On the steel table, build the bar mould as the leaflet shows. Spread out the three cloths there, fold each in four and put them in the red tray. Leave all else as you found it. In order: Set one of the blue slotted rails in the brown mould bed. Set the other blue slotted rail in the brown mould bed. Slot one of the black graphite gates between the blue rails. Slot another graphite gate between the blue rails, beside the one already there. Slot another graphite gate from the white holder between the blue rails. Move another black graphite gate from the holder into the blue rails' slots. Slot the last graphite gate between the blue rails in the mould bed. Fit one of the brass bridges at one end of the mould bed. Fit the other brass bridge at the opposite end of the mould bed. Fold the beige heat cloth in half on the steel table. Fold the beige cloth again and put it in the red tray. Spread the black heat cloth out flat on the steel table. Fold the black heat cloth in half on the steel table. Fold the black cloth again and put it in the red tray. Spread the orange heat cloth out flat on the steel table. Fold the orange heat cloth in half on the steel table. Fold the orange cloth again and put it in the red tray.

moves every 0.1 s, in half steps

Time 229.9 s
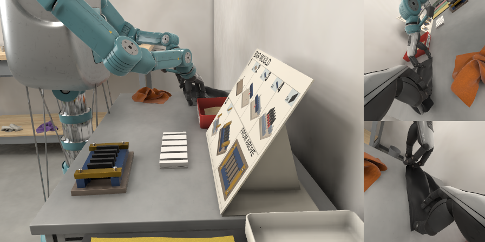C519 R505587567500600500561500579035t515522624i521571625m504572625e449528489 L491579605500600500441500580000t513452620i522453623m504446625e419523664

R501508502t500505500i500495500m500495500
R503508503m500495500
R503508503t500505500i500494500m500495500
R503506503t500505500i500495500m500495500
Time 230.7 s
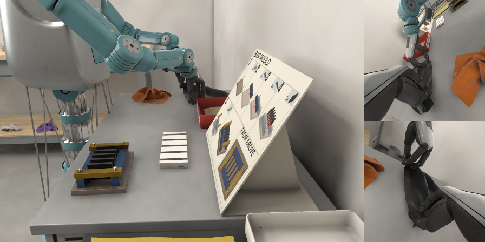C519 R506587569500600500561500579015t515529625i521559626m504560625e450527491 L491579605500600500441500580000t513452620i522453623m504446625e419523664

R503508503t500505500i500494500m500495500
R503508503t500506500i500494500m500494500
Rt500506500i500493499m500494500
R500508500t500506500i500493499m500494500
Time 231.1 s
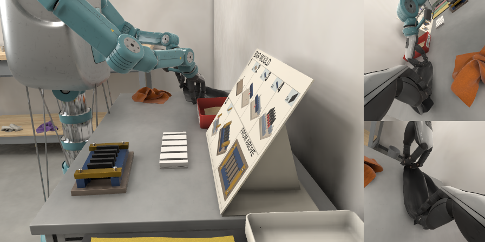C519 R507587569500600501561500579001t515535625i521551626m504553626e451527493 L491579605500600500441500580000t513452620i522453623m504446625e419523664

Rt500506500m500494500
Rt500504499i500498499m500497499
Rt502516495i498490496m501495497
R499508498t503528489i497483492m501491495
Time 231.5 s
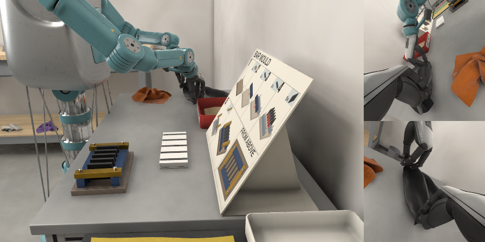C519 R507587570500600501561499579000t514536625i521549625m504547624e451527493 L491579605500600500441500580000t513452620i522453623m504446625e419523664

Rt505537482i497477488m501489494
hold
Rt506533484
Rt506527486i497483490
hold
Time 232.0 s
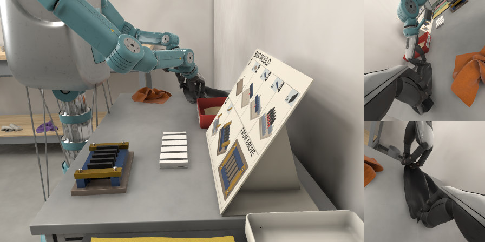C519 R507587569500600500561500579000t513546623i521543623m504546624e450527493 L491579605500600500441500580000t513452620i522453623m504446625e419523664

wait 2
R500500500 L502498499
R498496499 L502496501
R498490499 L504492501
R497482497500498500500 L507488502500502500500
